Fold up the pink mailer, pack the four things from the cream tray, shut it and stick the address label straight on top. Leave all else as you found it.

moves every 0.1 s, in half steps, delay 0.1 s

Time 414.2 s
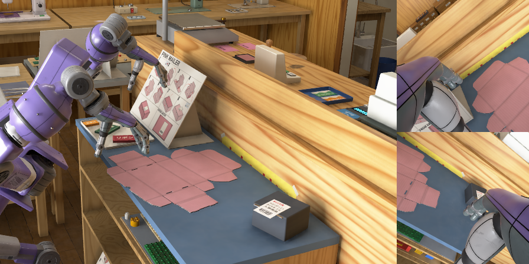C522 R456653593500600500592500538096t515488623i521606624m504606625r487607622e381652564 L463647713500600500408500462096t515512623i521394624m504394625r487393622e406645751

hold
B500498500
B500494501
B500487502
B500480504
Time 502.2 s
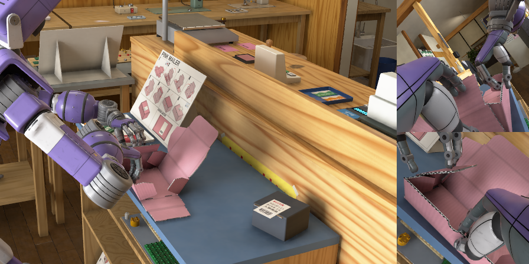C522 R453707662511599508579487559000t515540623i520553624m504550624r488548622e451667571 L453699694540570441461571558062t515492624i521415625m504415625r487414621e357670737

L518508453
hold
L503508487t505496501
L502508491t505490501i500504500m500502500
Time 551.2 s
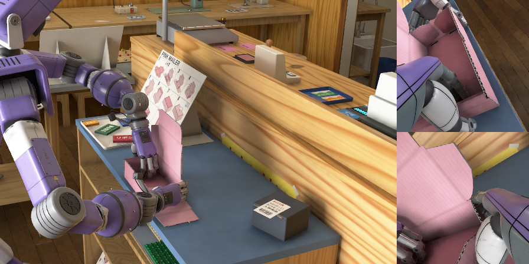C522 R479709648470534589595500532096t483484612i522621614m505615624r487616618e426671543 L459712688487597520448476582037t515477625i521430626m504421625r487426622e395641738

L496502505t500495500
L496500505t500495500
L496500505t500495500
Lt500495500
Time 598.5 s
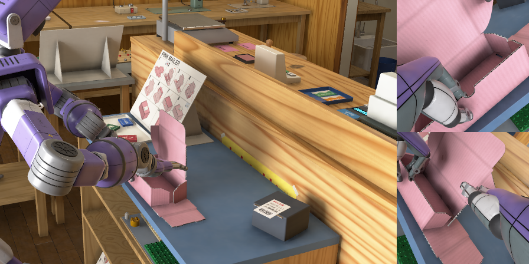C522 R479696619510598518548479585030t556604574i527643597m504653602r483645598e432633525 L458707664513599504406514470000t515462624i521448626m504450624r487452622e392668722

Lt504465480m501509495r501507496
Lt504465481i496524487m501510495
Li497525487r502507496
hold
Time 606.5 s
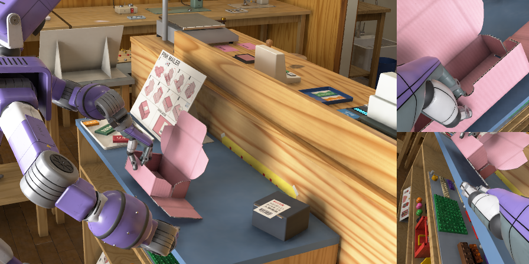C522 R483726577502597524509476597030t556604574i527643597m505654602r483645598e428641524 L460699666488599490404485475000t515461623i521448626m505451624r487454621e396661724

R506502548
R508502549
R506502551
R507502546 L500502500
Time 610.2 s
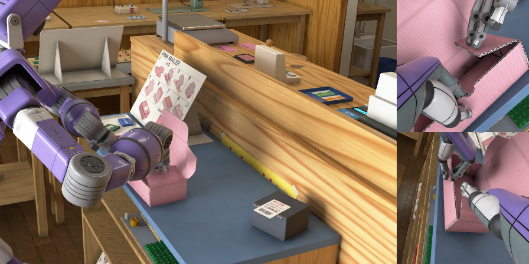C522 R475699627500600492500508600029t556604574i526641600m505653601r483645598e445649542 L456708665514599504404514475000t515461624i521448626m505451624r488454622e390668724

R521530506477480500500
R514520498486488499500
R499488494506504499500m499500501
R493460482522514502500m498500501
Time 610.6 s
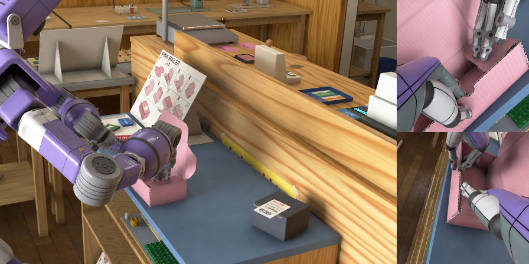C522 R478703627501598481490519598029t556604574i526641600m506654600r483645598e448651547 L456708665514599504404514475000t515461624i521448626m505451624r488454622e390668724

R506448459529514502500
R526456434532510502500
R547476417534504501500
R557498413534500501500
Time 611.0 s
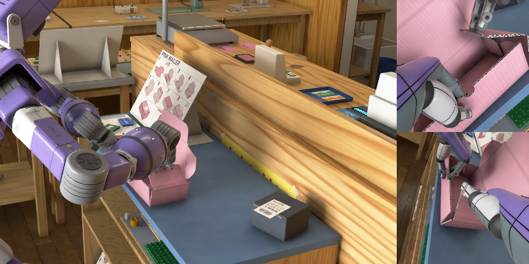C522 R480694618500600502498498600029t556604574i526641600m504654602r483645598e440641533 L456708664514599504404514475000t515461624i521448626m505451624r488454622e390668724

R561514418534496501500
R555526429534494501500e490512497
R548532438536492503500
R538530451530492500500
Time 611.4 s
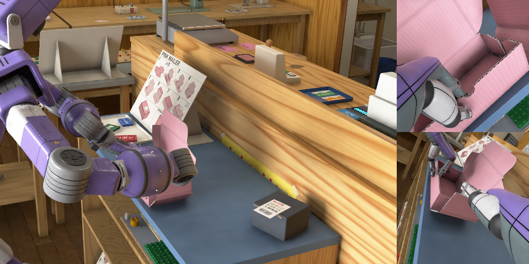C522 R492696603498596527495473596029t556604574i526641600m504654602r483645598e436643531 L456708664514599504404514475000t515461624i521449626m505451624r488454622e390668724

R520520475517494501500
hold
hold
R500500500
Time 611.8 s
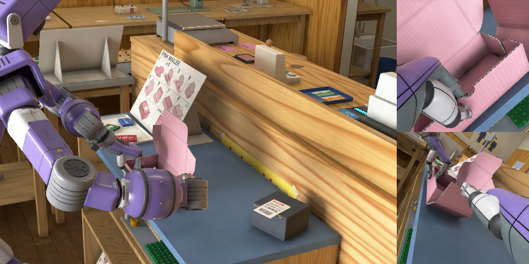C522 R496699599496592538492462592029t556604574i526641600m504654602r483645598e437647533 L456708664514599504404514475000t515461624i521449626m505451624r488454622e390668724

Rt501500501
Rt515487508i499495505m500495505r500499501
Rt522460526i497487512m500482515r501492508
Rt507431541i496472520m500472517r502485513
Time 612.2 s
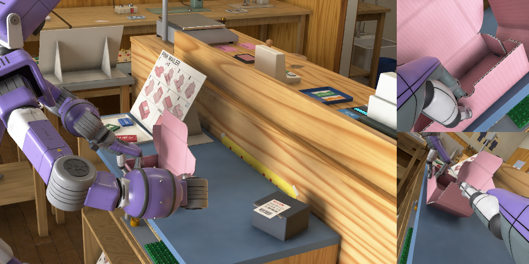C522 R496699599497593537492463592032t564597579i525637605m504651605r483644598e437647533 L456708664514599504404514475000t515461624i521449626m505451624r488454622e390668724

Rt468412543i496472517m500469516r504469520
Rt445423526m500474509r504476514
Rt453452508m500481505r502484508
Rt473480499r501490504
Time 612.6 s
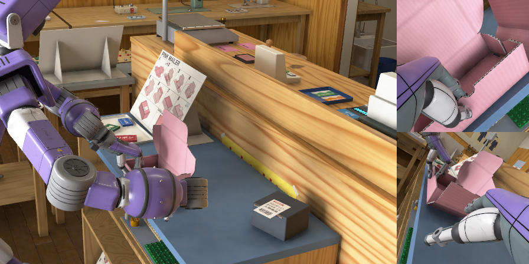C522 R496699599497593537492463592093t535503626i521607624m504614624r487614619e437647533 L456708664514599504404514475000t515461624i521449626m505451624r488454622e390668724

Rt487490497
Rt495495498
Ri501500500r500494501
Rt500498499i502500500m501499500r500471499
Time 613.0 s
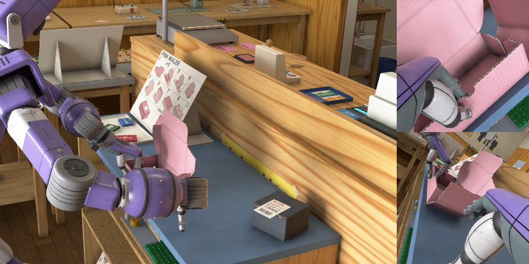C522 R496699599497593537492463592096t516489623i521606624m504607625r487607622e437647533 L456708664514599504404514475000t515461624i521449626m505451624r488454622e390668724

Rt499499500r501440477 Lt500466482
Ri502500500m502500500r502442451
Rt499500500r505468450
Rr502492470
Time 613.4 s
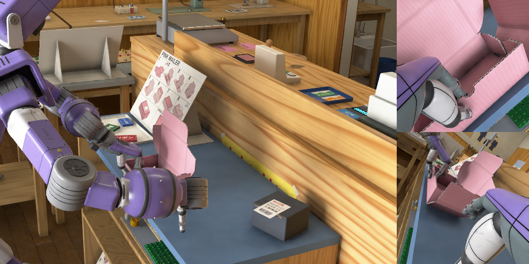C522 R496699599497593537492463592096t516487623i523606624m506606625r490542587e437647533 L456708664514599504404514475000t515461624i521449626m505451624r488454622e390668724

hold
Rr500500495
hold
hold
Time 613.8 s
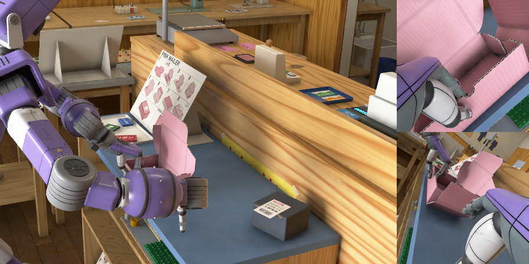C522 R496699599497593537492463592096t515488623i524606624m506607625r490540567e437647533 L456708664514599504404514475000t515461624i521449626m505451624r488454622e390668724

hold
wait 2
R502502514507498501500t500508501i500494501m500496500 L505500504
R504506528514494501500t500514501i500488501m500491500 L511500506
R506508535519492502500t500517501i500485501m500487500 L514500508
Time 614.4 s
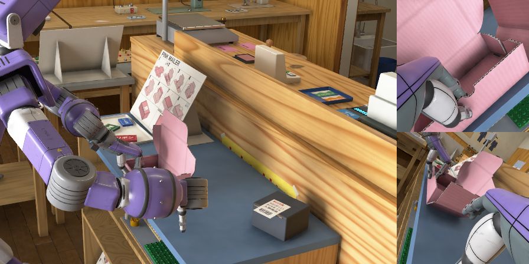C522 R496700601496591540491460591096t515492624i524602625m506604625r490541566e438650535 L457708665514599504404514475000t515461624i521449626m505451624r488454622e390668724

R506506535518492503500t499514500i500488500m500487500 L514500505
R503506535518492503500t499507500i500489500m500487500 L514500505
R503506535518492503500t500505500i500496500m500494500 L512500507
R506508535519492502500i500496500m500495500 L514500508
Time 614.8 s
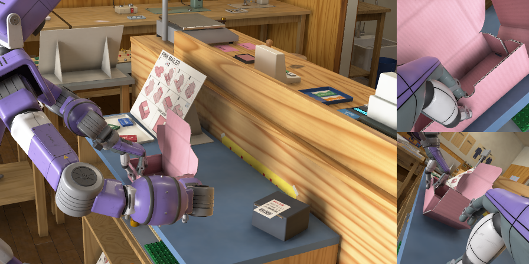C522 R497701608491585551487448584064t515508624i524585625m506588625r490541566e441657543 L459708666514599504404514475000t515461624i521449625m505451624r488454622e391667724

R506508535519492502500t500505500m500499500 L514500508
R506508535518492503500t500513500i500494500m500495500r500500498 L514500505
R503506532518494503500t500502500i500499500m500499500r500499500 L511500506
R503504522510496503500t500497500i500501500m500498500 L508500503m500508495r501504498
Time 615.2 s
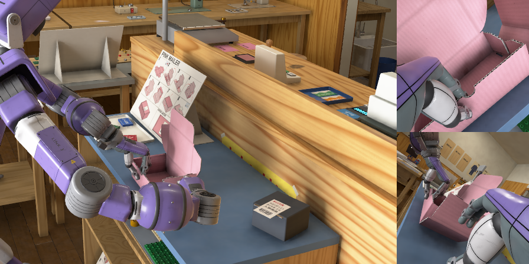C522 R498702616486578562484437576052t515516624i524581625m506584625r490541565e444662552 L462708667513599504404514475000t515462624i521449625m505451624r488453622e391667724

Rr500500501 L503500502
R500500500500500500500
hold
hold
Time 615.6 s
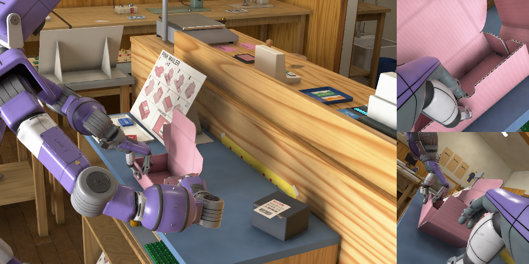C522 R498702618485575564483434573058t515511624i524583625m506583625r490540566e445663553 L463708668514599504404514475000t515462624i521449625m505451624r488453622e391667724

R482488519503500500500
R463476542506502502500e478502470
R457474558509502502500e478504476
R461482566509500502500
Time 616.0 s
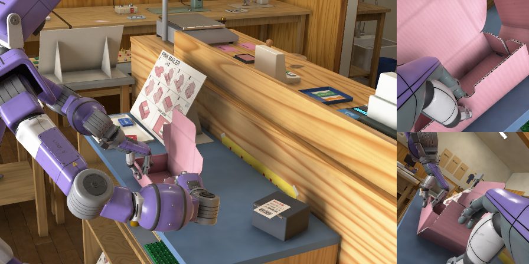C522 R493699623485574566484432572058t515511624i524583625m506583625r490540566e442663549 L463708668514599504404514475000t515462624i521449625m505451624r488453622e391667724

R468494571510500497500
R469504572508500493500
R470516571508496483500
R474524566504492478500
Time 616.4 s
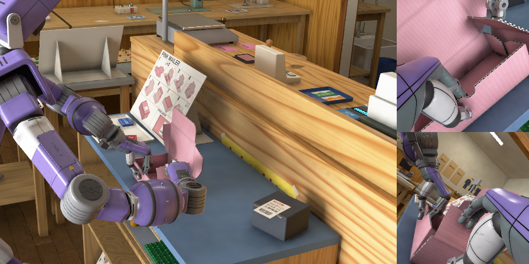C522 R486698638487570570482429568058t515511624i524583625m506583625r490540566e439668553 L463708668514599504404514475000t515462624i521449625m505451624r488453622e391667724

R484520546492494474500
R494510524480496474500e513482493
R500504510474498475500e519470482
R498504509473498476500 Le503494502
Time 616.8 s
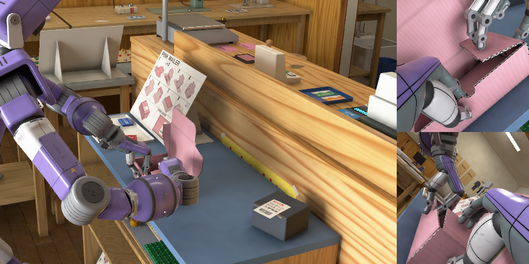C522 R484702646497577564467439572058t515511624i524583625m506583625r490540566e441667553 L463708668514599504404514475000t515462624i521449625m505451624r488453622e391667724

R497506510473498476500
R497508510471500475500
R497510510471500475500
R498508509476500476500
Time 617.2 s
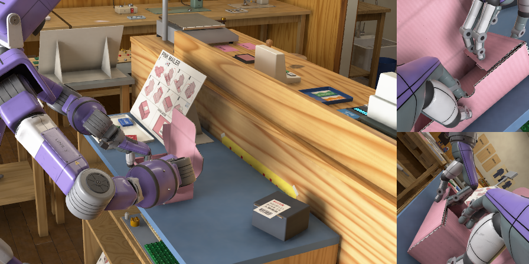C522 R484704648511587547458461582058t515511624i524584625m506583625r490540566e445662552 L463708668514599504404514475000t515462624i521449625m505451624r488453622e392666724

R499504504484500485500
hold
hold
R500502500
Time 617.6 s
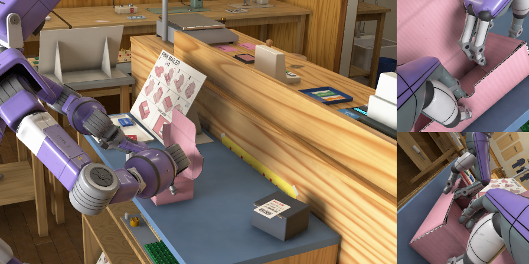C522 R484704648519590539455473585058t515511624i524584625m506583625r490540566e446660551 L463708668514599504404514475000t515462624i521449625m505451624r488453622e392666724

Ri501499500
hold
hold
R500504503491504495500t500506500i499500500m500495500
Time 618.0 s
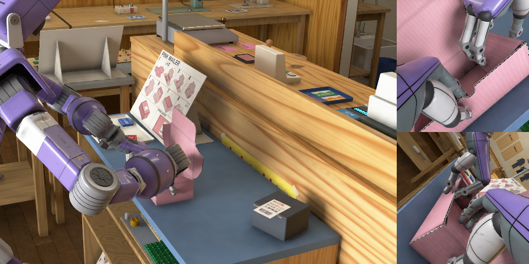C522 R484705648519590539455473585058t515510624i524584625m506583625r490540566e446660552 L463708668514599504404514475000t515462624i521449625m505451624r488453622e392666724

R501510506479508491500
R501512506474510488500m500495500
R502514504474510488500t500499500m500495500
R502516501476510489500t501507500i500496500m500497500r500500499
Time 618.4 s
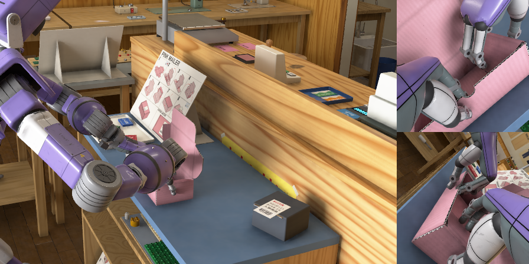C522 R484706648526593525458488590052t515515624i523584625m506578625r490540566e448658553 L463708668514599504404514475000t515462624i521449625m505451624r488453622e392666724

R504518501475510490500r500500498
R504516498476508492500r500500498 Lt501466482i497527485m500507496r501505497
R504512498482506494500r500500498
R501506498491504495500t500505499i500496500m500496499
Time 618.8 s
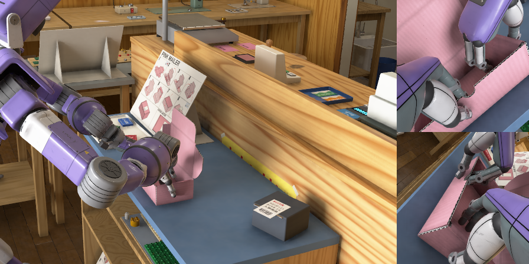C522 R485710648533594508464506593044t516520624i523580625m506577625r490540564e451657556 L463708668514599504404514475000t515462624i521449625m504451624r488454622e392666724

hold
Rt500505499i500496499m500495499
Rt500506500i500496500
Rt501507499i500496500m500495500r500501499
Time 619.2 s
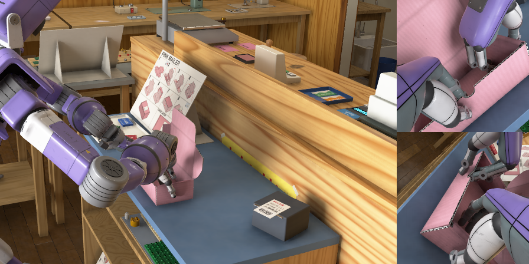C522 R486710647535594505465508593039t515522624i523577625m506574625r490540563e451657557 L463708668514599504404514475000t515462624i521449626m504451624r488454622e392666724

Rt501509499i500496500m500495500r500501498
Rt501510498i500495499m500494499r500500497
Rt501506499i500497500m500496499r500500497
Rt501505499i500499500
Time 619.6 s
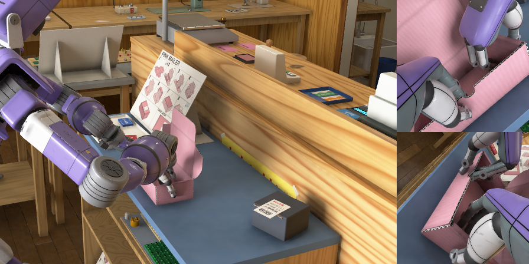C522 R486710647535594505465508593033t515524624i523573625m506571625r490541561e451657556 L463708668514599504404514475000t515462624i521449626m504451624r488454622e391666725

Rt500503499i500501500m500499500r500501498
R500502503496502499500t501515496i500496499m500494498r500501499
R500504503492504497500t502517496i500495499
R502504501489504494500t502518496i500493499m500493498r500500501
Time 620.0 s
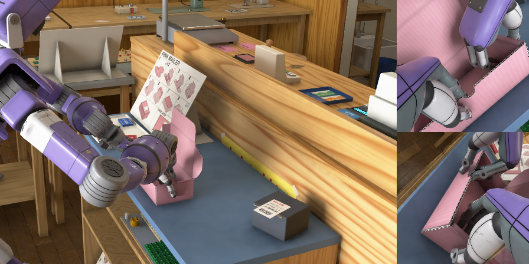C522 R486711647536593502466511593028t515526623i523571624m506568624r490542559e451658557 L463708668514599504404514475000t515462624i521449626m504451624r488454621e391666725

R501504498491504495500t503518496i499494499m500493499
R501502498492504497500t503517495i499494499m499493499
R501502496494502498500t503518494i499494499m499492498
R502504494t504519494i500493499m499490498
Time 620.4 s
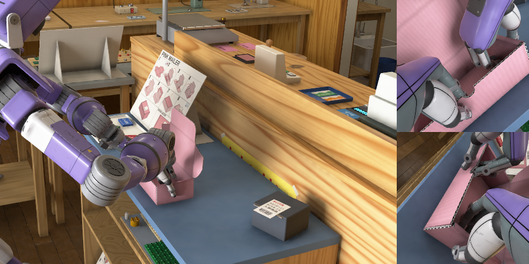C522 R486711647538592496469517593022t514530623i523567624m506567624r490542559e452658558 L463708668514599504404514475000t515461624i521449626m504451624r488454621e391666725

R502502494500500500500t504521493m500490497
R502502491502500501500t504522493i500492498m500489497r500500499
R503500490505498504500t504524492i499491498m500488497
R503500490508498503500t504524491m499487496
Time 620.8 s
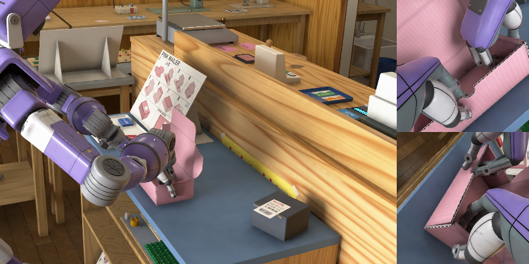C522 R486710646537593498468515593020t515531623i523566624m506566625r490542559e451657558 L463708668514599504404514475000t515462624i521449626m504451624r488454621e392666725

R505500491508498503500t504525491i498489497m499485495
R503500492508496503500t504525490i499488496m499484494
R502498494508496503500t504524490i499488496m499485494r500500499
R501498496506498502500t504523490i499489497m499486494e499492489
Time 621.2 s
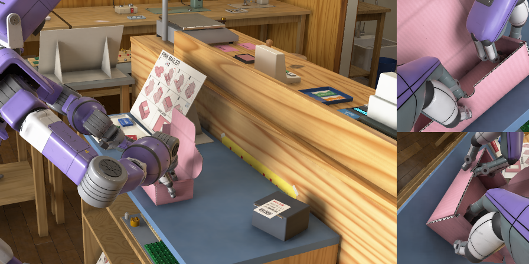C522 R487710644535594505465508593005t516540622i523559623m506559624r490542558e450656554 L463708668514599504404514475000t515462624i521449625m504451624r488454622e391666725

R500498497506498502500t503522490m499487495
R501498498t504523489i499491497m500486494r500501499
Rt504526488i499489496m500485493
Rt504527487i498488496m500484492
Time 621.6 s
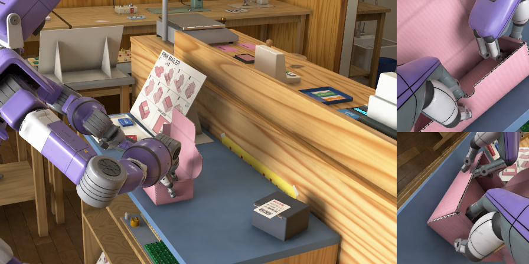C522 R487710644534594508464505593004t516540622i523559623m507559624r490543557e450656553 L463708668514599504404514475000t515462624i521449626m504451624r488453622e392666725

Rt504528486i498487495m499483492
hold
R500502500502500501500t503526487m496484492r500500499
R498508499504498501500t501521491i498491497m495487494
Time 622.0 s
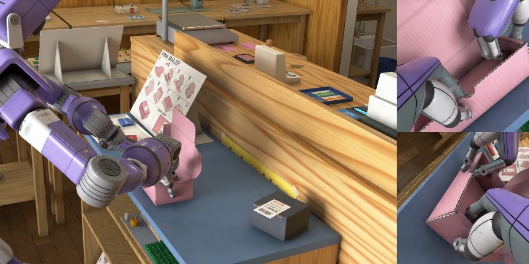C522 R487710644533594508464505593004t517540622i523558624m509558625r490543557e450656553 L463708668514599504404514475000t515462624i521449626m504451624r488453622e392666725

R500512497506498502500
R502514497t504525489i498489496m500485493
R502518497503498502500t505528486i499487494m500483491
R502522497505498504500t506531483i498485493m500481490
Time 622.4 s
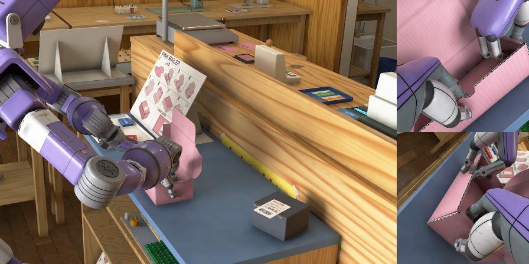C522 R487711644532594512462501593004t515540622i523558624m505559625r490543556e449656552 L463708668514599504404514475000t515461624i521449626m504451624r488453622e392666724

hold
R502522497t505532483i498486495m501482491
hold
hold
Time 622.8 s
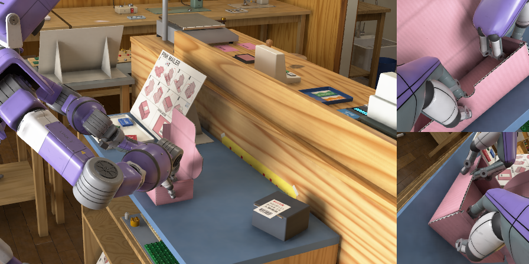C522 R487711643531594515461499592003t513540622i523558624m501558624r490543556e449656552 L463708668514599504404514475000t515461624i521449626m504451624r488453622e392666724

hold
R506522499t506527487i499489495m505485493
R506524499t505522490i499491496m505488494
R503526500t504519492i499493497m503489495
R501528498t503517493i499494498
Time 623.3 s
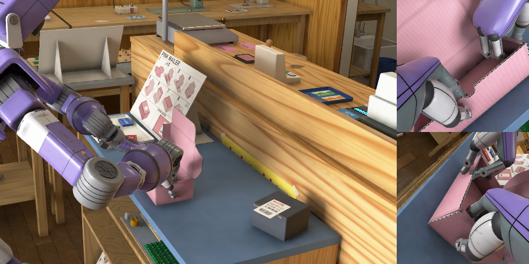C522 R487711644532594515462498592004t514540622i523558624m506559624r490543556e449656552 L463708668514599504404514475000t515461624i521449626m504451624r488453622e392666724

R501528498t503516494m499490496
Rt503515495i499495499m500491497
R501528496t503514495i499496499m500492497
R501528496
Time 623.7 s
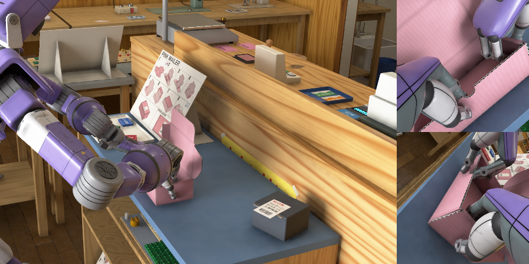C522 R487712644532594515462498592004t514539623i523558624m506558624r490543555e448657552 L463708668514599504404514475000t515461624i521449626m504451624r488453622e392666724

Rt502514495
Rt502513495
R501526496498500503500i499497499
Rm500493498
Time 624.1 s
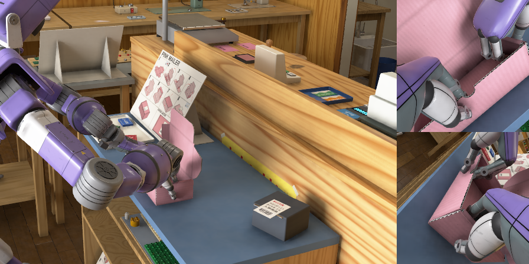C522 R487712644532593515462498592005t514539623i523558624m506558624r490543555e448657552 L463708668514599504404514475000t515461624i521449626m504451624r488453622e392666724

Rt502512496
R501528496t502510497i500498499m500495498
Rt502508498i500499500
R501530496t502507498m500496499
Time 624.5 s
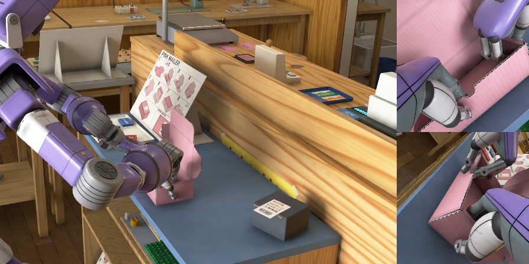C522 R487712644532593516462498592005t514538623i523558624m506558624r490543555e448657552 L463708668514599504404514475000t515461624i521449626m504451624r488453622e392666724

R501530496t502507498i500500501
R501530496t502506498
R499532494
Ri500500499m500497499 Li497528484m501507497r501504498
hold
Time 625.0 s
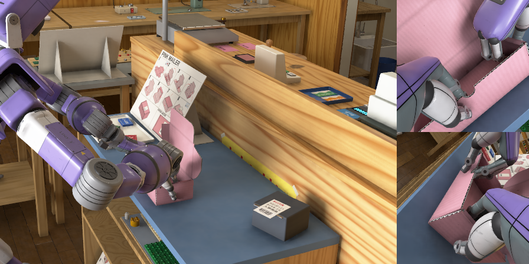C522 R487712644533593516462498592006t515537623i523559624m506558624r490543554e448657552 L462707668514599504404514475000t515461624i521449626m504451624r488453622e392666724

hold
Rt501506498
Rt501504499m500498499r500500501 Lt500474488i498521489m500505497r500503498
Rt500502500m500499500 Lt500491497i499508497m500502499r500501499
Rt500499500m500501500 Lt500501500i500499500m500499500r500499500
Rt500499500i500502500m500502500r500500501 Lt500501500m500499500r500499500
Rt500499499i500503500m500503500r500500501 Lt500502500i500499500m500498500r500498500
Rt500498499i500504500m500503500 Lt500502500i500498500m500498500r500498500
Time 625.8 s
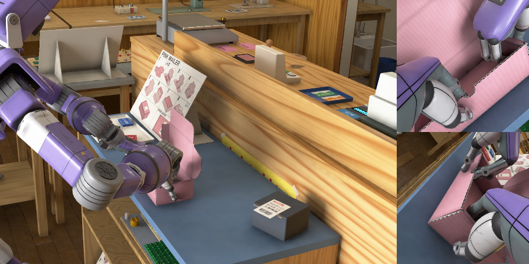C522 R487712644533593516462498592010t514535624i523560624m507559624r490543553e448657552 L462707668514599504404514475001t516463624i521447626m504449625r487452622e392666724

Rt500494500i500506501m500507500r500499502 Lt500505500i500491500m500492500r501493500
Rt500491501i501507501m500508501r500498507 Lt500510500i500485499m500487500r500487500
Rr500498513 Lt500510500i500487499m500487500r500483500
Ri501503501r500498514 Lt500505500i500494499
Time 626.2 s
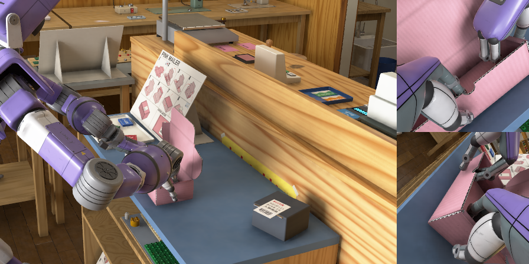C522 R487712644533593516462498592024t514528624i523567625m507567625r490542553e448657552 L462708668514599504404514475018t515470624i521436626m504439625r488442622e392666725

Rm500502500r500499512 Li500499500
Rr500501515
Rt501499500r500502515
hold
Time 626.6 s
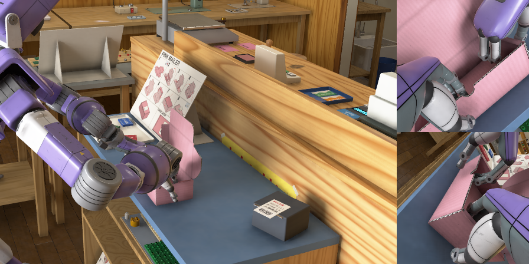C522 R487711643533593517462497592029t514525624i524569625m507569625r490539561e448657551 L462707668514599504404514475026t515474624i521432625m504433625r488432622e392666724

Rr499503514
hold
hold
Rr499504512
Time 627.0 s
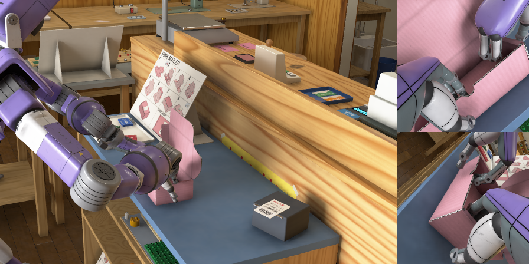C522 R487711643534592518462496592030t515524624i524569625m507570625r490539565e448657551 L462707668514599504404514475026t515474624i521433625m504433625r488432622e392666724

Rr499505512
hold
hold
R499538502r500505512
hold
L508504503
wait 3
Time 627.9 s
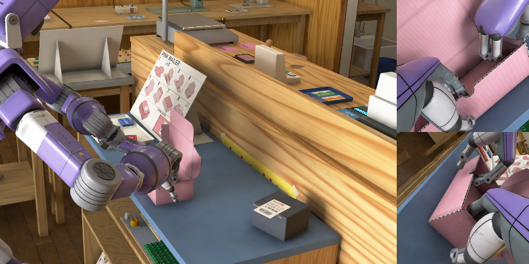C522 R487711643534593518462496592030t515524624i524569625m507570625r490540565e448657551 L463708668514599504404514475026t515473624i521433625m504433625r488432622e392666724

R499528502t500495500i500505500m500505500 L503498502t500505500i500495500m500494500r500495500
R498518503 L503494502t500511500i500489500m500489500r500489500
R496508505r499503511 L503490502t500511500i500489500m500488500r500489500
R496494505i500502500r499503509 L503484502
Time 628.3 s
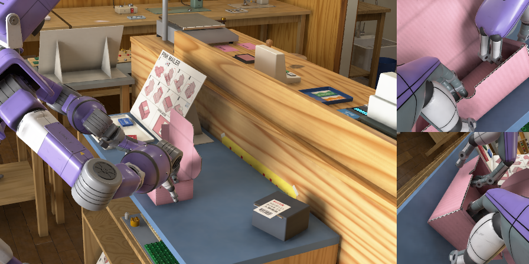C522 R487710643532593516462497592039t515520624i524573625m507574625r490541570e448656551 L463706668514599504404514475044t515482624i521423625m504424625r488423622e392666725

R496458505495502506500 L499452507499504502500
R497420500498504506500r500501504 L496426512499510502500e506462528
R500400480501510508500r501498495 L490430525500522503500e493452545
R504414455500514513500r501497493 L485458536502530504500e470456555
